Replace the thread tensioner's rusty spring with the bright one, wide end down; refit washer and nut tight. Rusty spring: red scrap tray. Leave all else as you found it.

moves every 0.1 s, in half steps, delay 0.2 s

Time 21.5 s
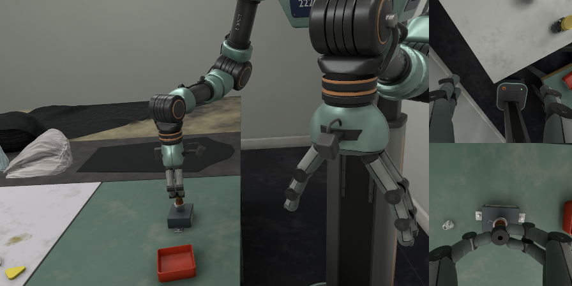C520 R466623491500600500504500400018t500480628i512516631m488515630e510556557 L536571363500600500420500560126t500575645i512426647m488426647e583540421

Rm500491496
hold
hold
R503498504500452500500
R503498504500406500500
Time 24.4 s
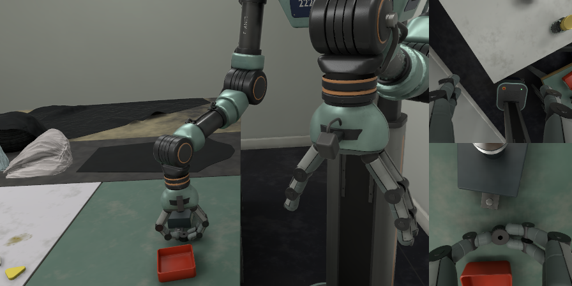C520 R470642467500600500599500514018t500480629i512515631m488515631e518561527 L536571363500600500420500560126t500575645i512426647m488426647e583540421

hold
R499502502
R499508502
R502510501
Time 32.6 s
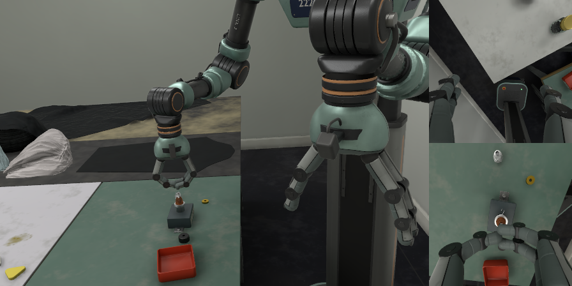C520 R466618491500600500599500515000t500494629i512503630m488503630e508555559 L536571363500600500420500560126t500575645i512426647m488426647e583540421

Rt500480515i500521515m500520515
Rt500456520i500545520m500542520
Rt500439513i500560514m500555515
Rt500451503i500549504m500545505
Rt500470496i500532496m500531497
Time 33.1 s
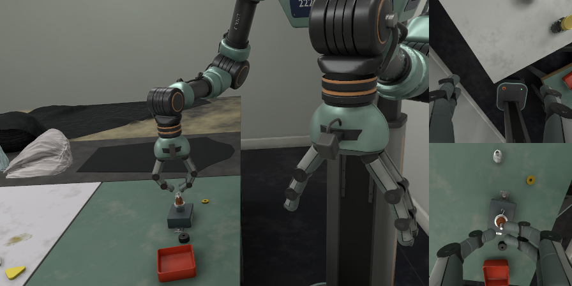C520 R466618491500600500599500515027t500476643i512521644m488520644e508555559 L536571363500600500420500560126t500575645i512426647m488426647e583539421

Rt500487496i500515496m500518496
Rm500512497
hold
Rt500498500
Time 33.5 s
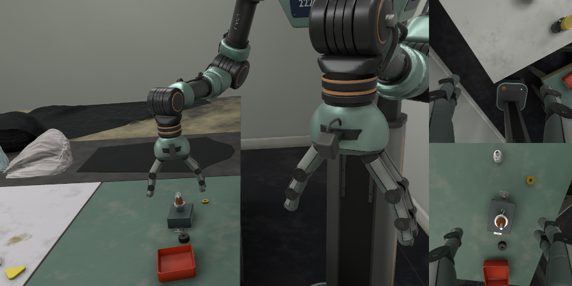C520 R466618491500600500599500515125t500427646i512571647m488567648e508555559 L536571363500600500420500560126t500575645i512426647m488426647e583539421

Rt500501500i500498500m500499500
R502500501t500513500i500490500m500490500
R502504501t500513500i500488500m500488500
R502506501t500511500i500488500m500489500
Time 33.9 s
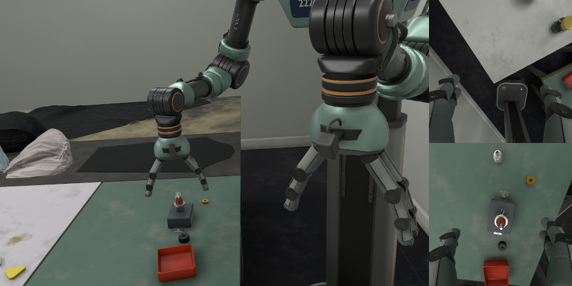C520 R466618491500600500599500515126t500425645i512572647m488572647e508555559 L536571363500600500420500560126t500575645i512426647m488426647e583539421

R502504501t500508500i500489500m500490500
R502504501t500506500i500488500m500490500
R502506501t500506500i500488500m500490500
R502506501t500506500i500489500m500490500
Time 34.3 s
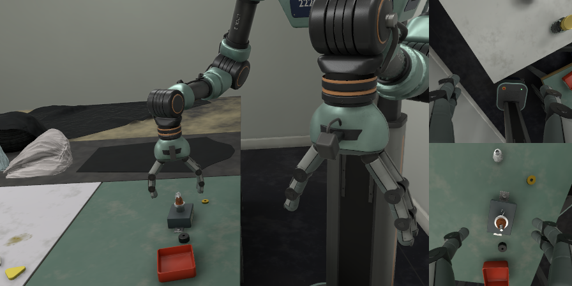C520 R466619491500600500599500515103t500439646i512559647m488560647e509555558 L536571363500600500420500560126t500575645i512426647m488426647e583539421

R500504500t500507500i500488500m500490500
R500504500t500508500i500488500m500489500
R502504501t500508500i500488500m500489500
R502504501t500508500i500488500m500489500
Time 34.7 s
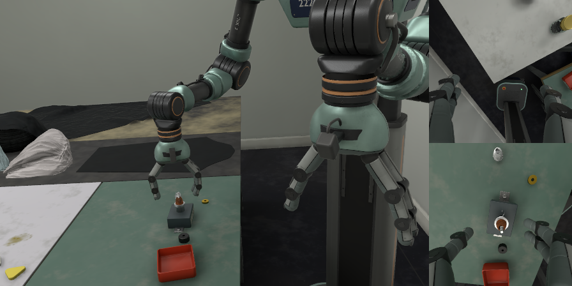C520 R466621491500600500599500515083t500446646i512545647m488548647e509555558 L536571363500600500420500560126t500575645i512426647m488426647e583539421

R502504501t500509500i500488500m500488500
R502504501t500509500i500488500m500488500
R502504501t500509500i500488500m500487500
R502504501t500512500i500489500m500487500
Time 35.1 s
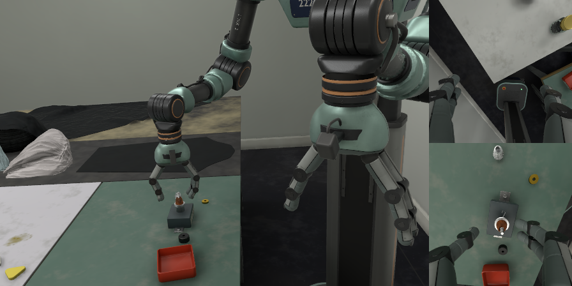C520 R466622491500600500599500515057t500457646i512530647m488533647e510555557 L536571363500600500420500560126t500575645i512426647m488426647e583539421

R502502501t500512500i500494500m500494500
R502502501t500513499i500496499m500493499
R502502501t500513499
R502502501t500503499i500497499m500495499
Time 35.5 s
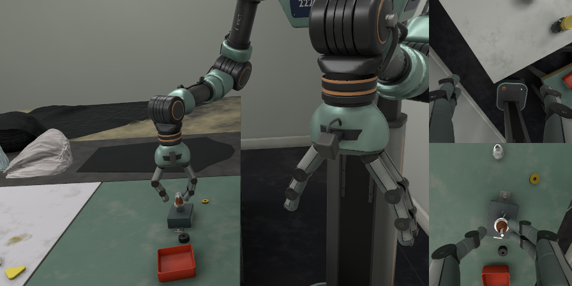C520 R466623491500600500599500515033t500470646i512519647m488521647e510556557 L536571363500600500420500560126t500575645i512426647m488426647e583539421

R502502501t500500501i500500501m500499500
R502502501t500501500i500501500
R502502501t500505499i500499499m500498499
R502502501t500505500i500499500m500500501
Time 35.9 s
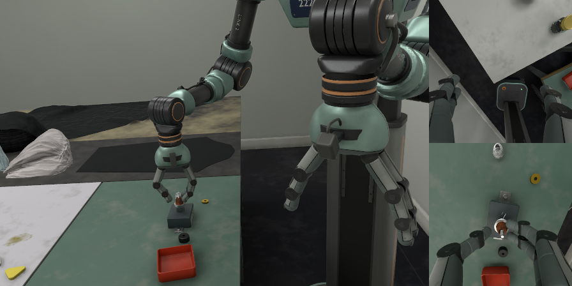C520 R466624491500600500599500515023t500477645i512517646m488517646e510556557 L536571363500600500420500560126t500575645i512426647m488426647e583539421

R502502501t500502500i500498500m500498500
R502502501i500501501m500501501
R503502499t500501500i500499500m500498500
Rt500505500i500496500m500495500
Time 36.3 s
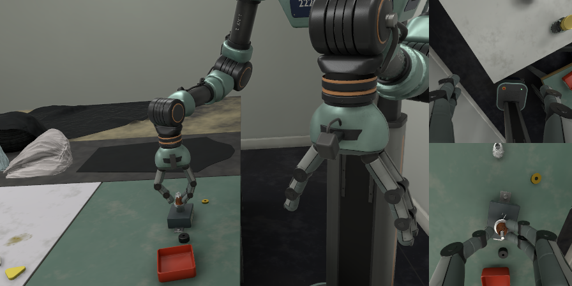C520 R465625491500600500599500515019t500481645i512517646m488517647e510556557 L536571363500600500420500560126t500575645i512426647m488426647e583539421

R502500501m500494500
Rt500505500i500496500m500494500
R502498501500502500500t500505500i500501500m500499499
Rt500502499i500498499m500497499
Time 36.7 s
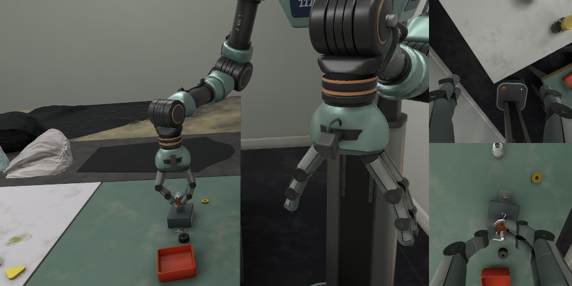C520 R466626491500600500599500515013t500484645i512514646m488514647e511556556 L536571363500600500420500560126t500575645i512426647m488426647e583539421

Rt500505498i500496499m500495498
Rt500507496i500492497m500491497
hold
Rt500508497
Ri500494498
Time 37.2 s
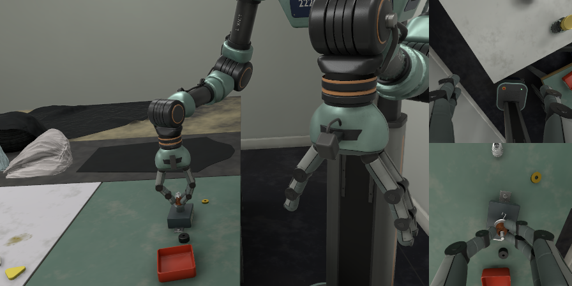C520 R466626491500600500599500514010t500486645i512513646m488512647e511556556 L536571363500600500420500560126t500575645i512426647m488426647e583539421

hold
R502494501t500506498i500496499m500494498
R502488501t500505498
R502482501
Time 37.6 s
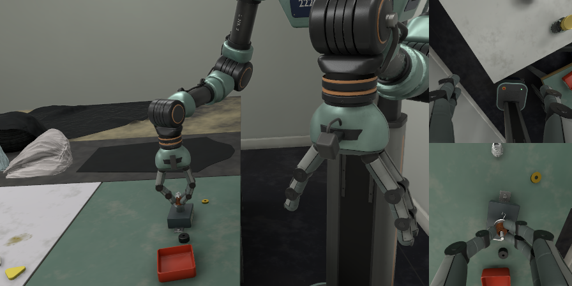C520 R466626491500600500599500514009t500486645i512513646m488512647e511556556 L536571363500600500420500560126t500575645i512426647m488426647e583539421

R502476501
R502476501
R501476503
R501484503
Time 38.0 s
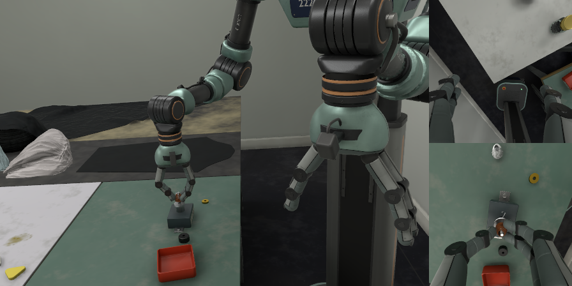C520 R466623491500600500599500514010t500486645i512513646m488512647e510556557 L536571363500600500420500560126t500575645i512426647m488426647e583539421

hold
hold
R502484501t500506498
R502470496t500507498
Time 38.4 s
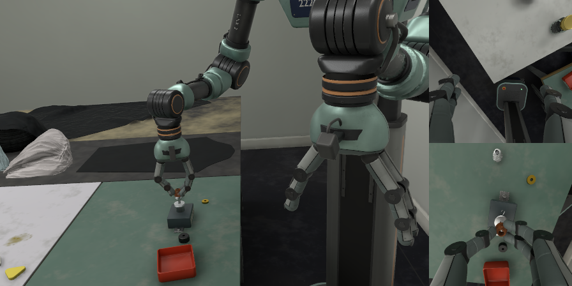C520 R466620491500600500599500514010t500486645i512513646m488512647e509555558 L536571363500600500420500560126t500575645i512426647m488426647e583539421

R503472479500508500500
R501486455499518502500i500495498
R502500426500534500500
R503508402502548501500
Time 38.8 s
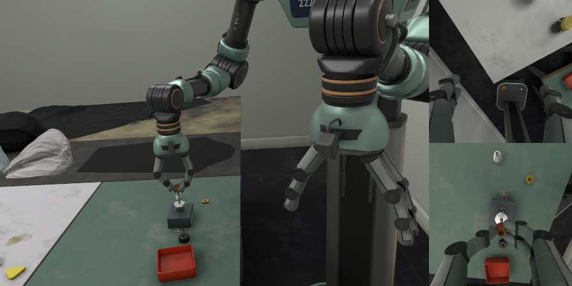C520 R466616491500600500599500513009t500486645i512513646m488512647e508555558 L536571363500600500420500560126t500575645i512426647m488426647e583539421

R504512388502560501500
R504516388500564500500t500506498i500496499m500495498
R501518389499566502500
R502522392499564502500t500507497m500494498
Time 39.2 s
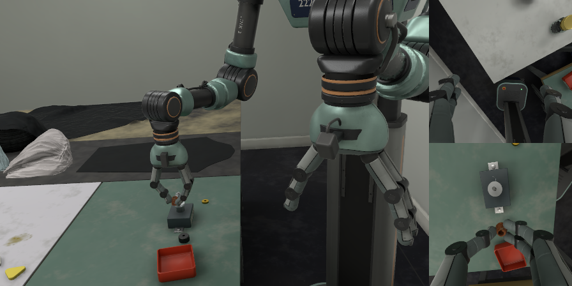C520 R466617472500600500598500481009t500486646i512513646m488512647e513561536 L536571363500600500420500560126t500575645i512426647m488426647e583539421

R503524394499560502500t500508496i500494498m500493497
R502526408499550502500
R500524436499532502500
R501522464497516501500
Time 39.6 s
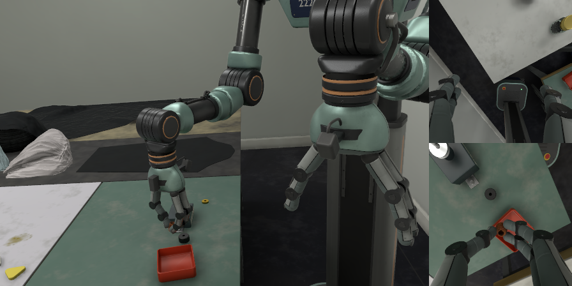C520 R466622449500600500580500440009t500486645i512513646m488512647e514559513 L536571363500600500420500560126t500575645i512426647m488426647e583540421

R502512488498506499500
Rt500505498i500496498m500495498
hold
R501498503
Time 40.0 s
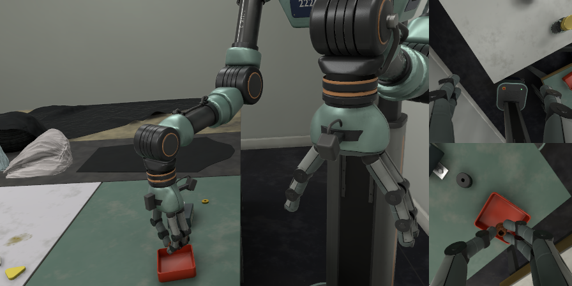C520 R466627439500600500570500428009t500486645i512512646m488511647e512556504 L536571363500600500420500560126t500575645i512426647m488426647e583540421

R501502503t500506498i500497499
R501516503
R503532504
R503540504
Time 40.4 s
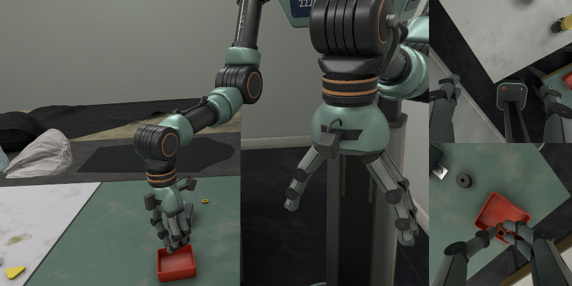C520 R466627439500600500570500428009t500485645i512512646m488511647e512556504 L536571363500600500420500560126t500575645i512426647m488426647e583540421

R503540504
R501532503
R502522501
R502510501
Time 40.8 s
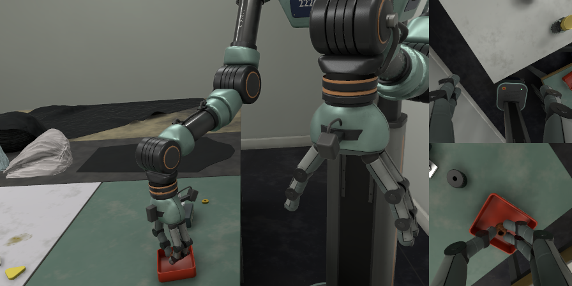C520 R466635440500600500570500428009t500485645i512513646m488512647e511555503 L536571363500600500420500560126t500575645i512426647m488426647e583540421

hold
hold
Rt500505498i500497499m500496499
Rt500502500i500499500m500499500
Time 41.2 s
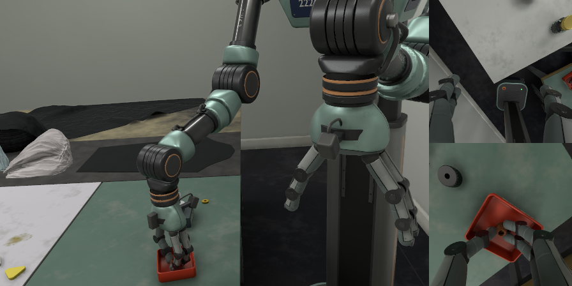C520 R466638440500600500570500428009t500485645i512513646m488512647e510554502 L536571363500600500420500560126t500575645i512426647m488426647e583540421

Rt500499500i500501500m500501500
Rt500498500i500502500m500502500
Rt500497500i500503500m500503500
R502496501
R502480501m500502500
R501462503t500497500i500503500m500506500
R500446513499496502500t500496500i500505500m500506500
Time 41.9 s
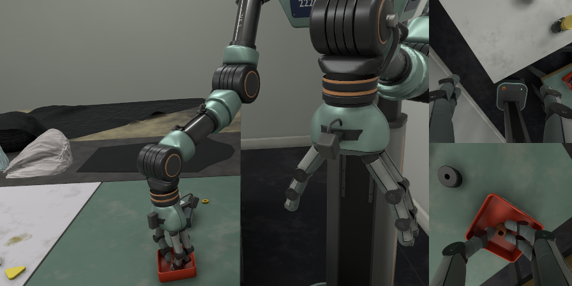C520 R466638440500600500570500428015t500482645i512515646m488514647e510555502 L536571363500600500420500560126t500575645i512426647m488426647e583540421

R498440529500490500500
R499440561500482500500
R495446588500476500500
R494456613502468501500
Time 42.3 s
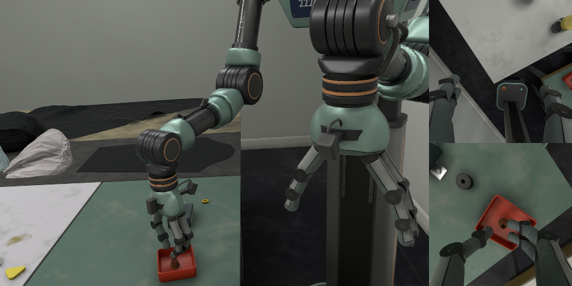C520 R466630441500600500571500430022t500479646i512519646m488519647e513557506 L536571363500600500420500560126t500575645i512426647m488426647e583540421

R493464617500466500500
R494472620501462498500
R493478621501460498500
R492484621502460501500
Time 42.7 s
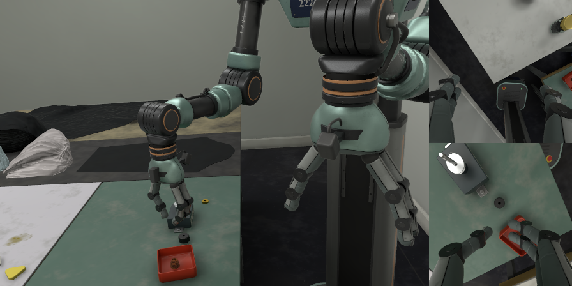C520 R465619462499600499584500446025t500478646i512521647m488521647e514561526 L536571363500600500420500560126t500575645i512426647m488426647e583540421

R493490621502460501500
R493494621500460500500
R495498618500462500500
R494506620500462500500
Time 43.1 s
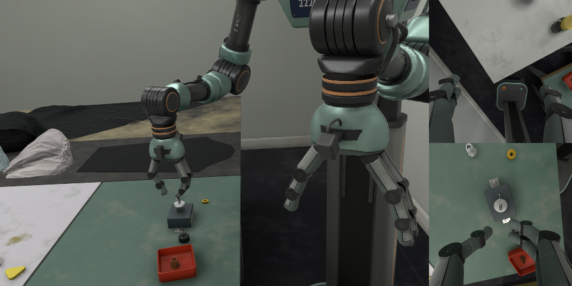C520 R463616484499600500595501469025t500478646i512521647m488521647e507556554 L536571363500600500420500560126t500575645i512426647m488426647e583540421

R494516615501464498500
R495530611501468498500
R496544596500474500500
R499550565500480500500
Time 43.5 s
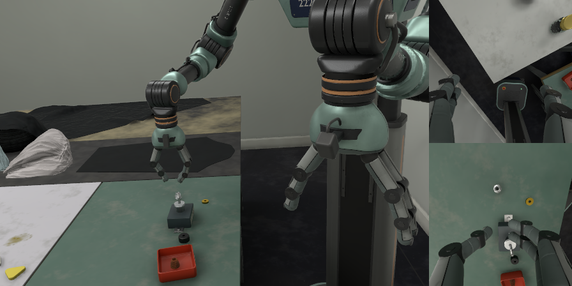C520 R462618511500600500600500499025t500478646i512521647m488521647e496538579 L536571363500600500420500560126t500575645i512426647m488426647e583539421

R501544532500488500500
R501526510
hold
hold
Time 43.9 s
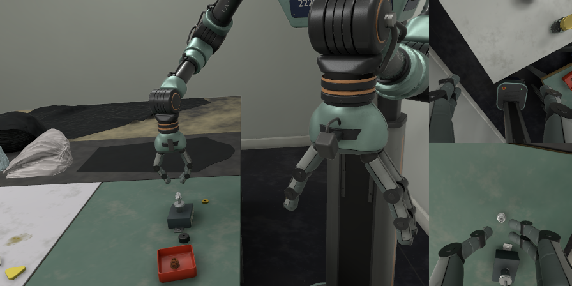C520 R461627525500600500599500513025t500478646i512521647m488521647e496531586 L536571363500600500420500560126t500575645i512426647m488426647e583539421

hold
hold
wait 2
R503498499
hold
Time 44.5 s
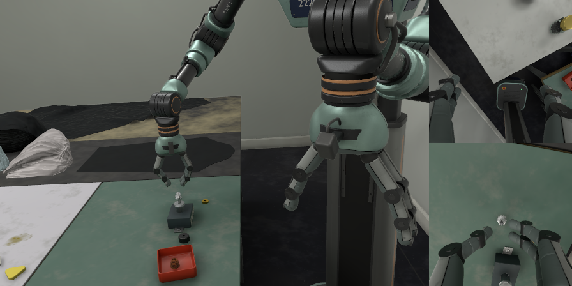C520 R461628525500600500599500514025t500478646i512521647m488521647e497532585 L536571363500600500420500560126t500575645i512426647m488426647e583539421

R503498499
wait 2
R505512503
R505528503
R505540503
R502540501499498502500
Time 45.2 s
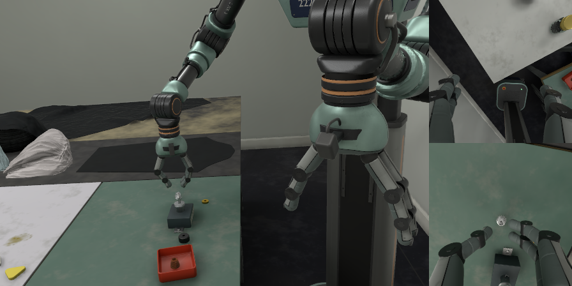C520 R461630525500600500599500514025t500478646i512521647m488521647e497533585 L536571363500600500420500560126t500575645i512426647m488426647e583539421

R502534501
R502524501t500504500i500496500m500495500
R504512502t500505500i500495500m500494500
R502502501t500505500
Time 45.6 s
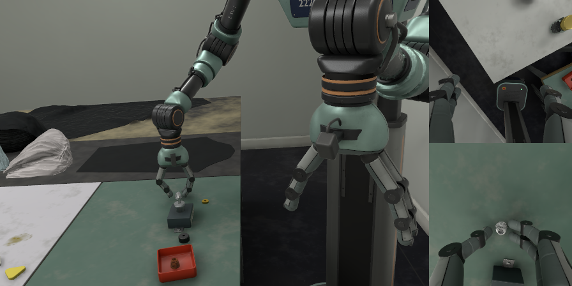C520 R461638525500600500599500514025t500478646i512521647m488521647e503539581 L536571363500600500420500560126t500575645i512426647m488426647e583539421

Rt500505500i500495500m500494500
Rt500505500i500495500m500494500
Rt500505500i500495500m500494500
Rt500500499i500495500m500499500
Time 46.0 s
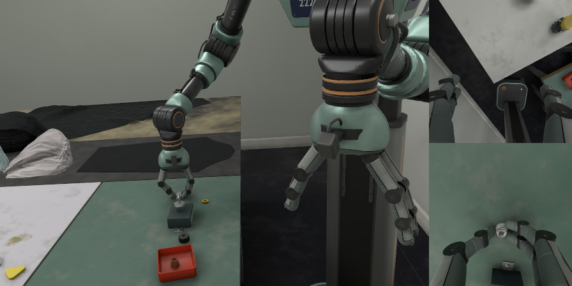C520 R461639525500600500599500515015t500483646i512516647m488516647e503541580 L536571363500600500420500560126t500575645i512426647m488426647e583539421

Rt500503499i500498499m500497499
Rt500506497i500497498m500495498
Rt500510496i500495497m500492497
Rt500510496
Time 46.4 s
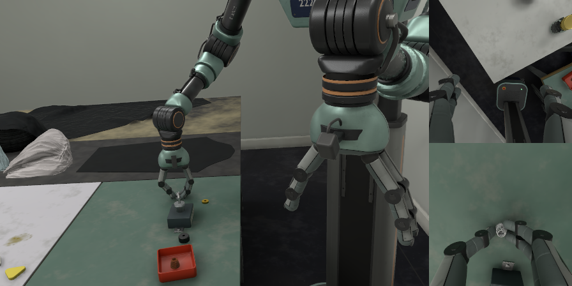C520 R461639525500600500599500515012t500484646i512513647m488514647e503541580 L536571363500600500420500560126t500575645i512426647m488426647e583539421

R502498501
R502488496
R504472488t500508497
R506456467
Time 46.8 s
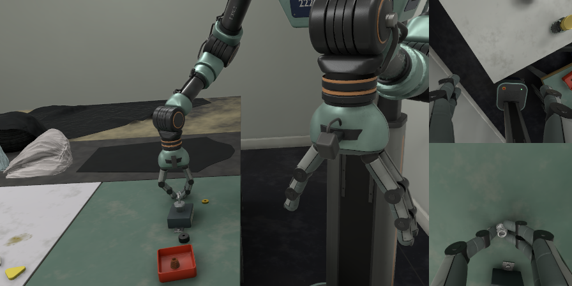C520 R461639525500600500599500515009t500486645i512513646m488513647e503541580 L536571363500600500420500560126t500575645i512426647m488426647e583539421

R509444446
R513438425
R514434415
R515436410
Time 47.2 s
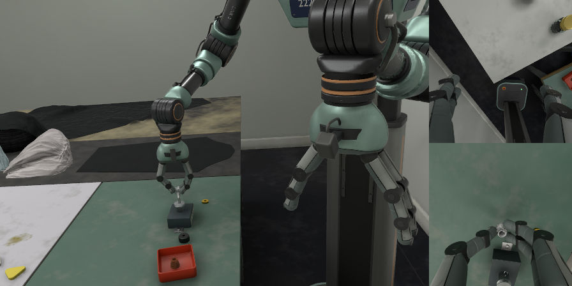C520 R462632519499600500599501515009t500486645i512513646m488513647e502540580 L536571363500600500420500560126t500575645i512426647m488426647e583539421

R515440410
R514452419
R511466433
R509488457
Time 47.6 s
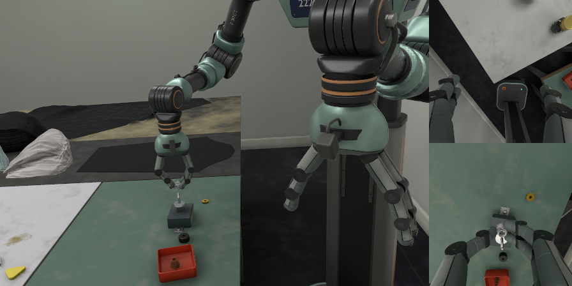C520 R465618499499600500599501514009t500486645i512513646m488513647e504548570 L536571363500600500420500560126t500575645i512426647m488426647e583539421

R506504481
R502508496
R502504501500500500500
R502500501
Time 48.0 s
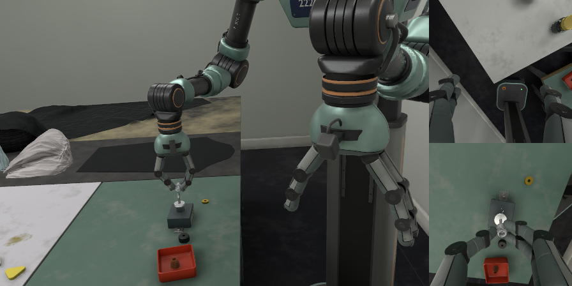C520 R466616491500600500599500514009t500486645i512513646m488513647e508554560 L536571363500600500420500560126t500575645i512426647m488426647e583540421

hold
hold
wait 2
R499500502
R499502502
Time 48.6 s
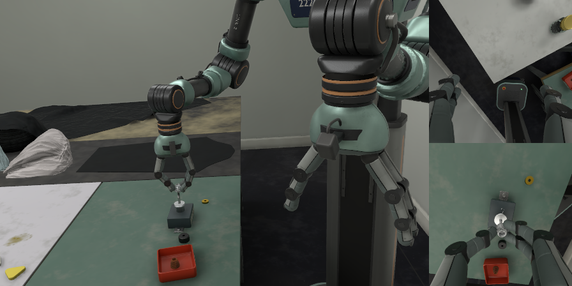C520 R466617491500600500599500514009t500486645i512513646m488513647e508554559 L536571363500600500420500560126t500575645i512426647m488426647e583539421

R499506502
R502508501
R502510501
R502508501
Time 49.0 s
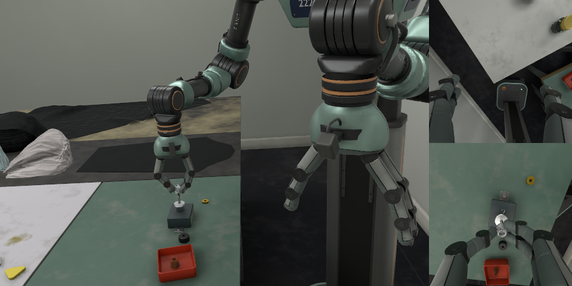C520 R466617491500600500599500514009t500486645i512513646m488513647e508555559 L536571363500600500420500560126t500575645i512426647m488426647e583539421

R502508501
R502510501
R502510501
R502510501
